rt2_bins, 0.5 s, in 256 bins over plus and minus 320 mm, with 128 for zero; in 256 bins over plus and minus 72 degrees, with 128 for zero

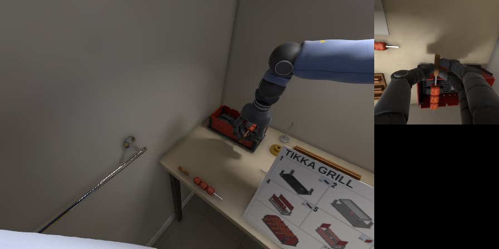R 684 75 113, 4 12 -99, 17 98 13, 6, tips 0 -14 175, 15 15 177, -15 15 177. Base. Camera 129 38 661, 63 36 -69, 50 -87 0

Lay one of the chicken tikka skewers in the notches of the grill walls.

0 128 128 123 128 128 128 255 128 121 131 128 133 130 128 134 131 128 128 128
